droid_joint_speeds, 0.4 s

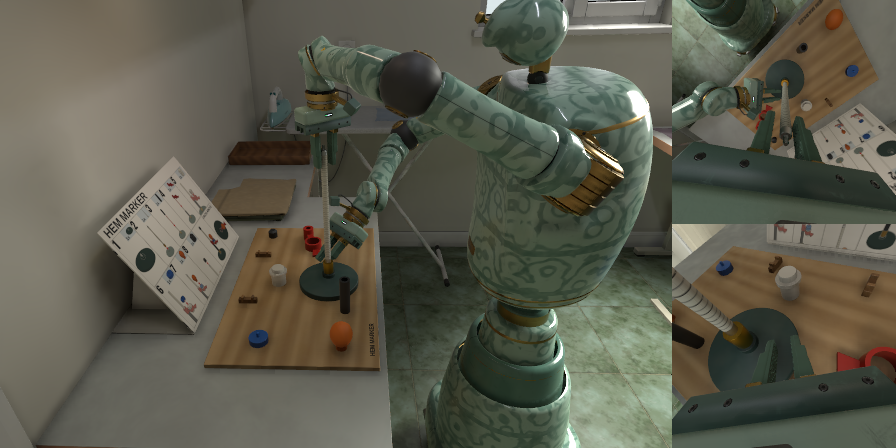R joints 63 39 -92 107 26 -45 -110, 511 -55 47, 60 50 -63, 64 -77 0, 20. L joints 128 6 -108 75 155 -103 41, 493 -1 343, 0 0 -100, 81 58 0, 26. Torso joints 328. Base. Camera 411 940 713, 6 -87 -49, -100 -5 -3

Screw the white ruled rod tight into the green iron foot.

[0.00, 0.00, 0.00, 0.00, 0.00, 0.00, 0.00, 0.82, -0.02, 0.00, 0.02, -0.01, 0.00, -0.02, 1.84, 1.00, 0.000, 0.000, 0.000, 0.000]
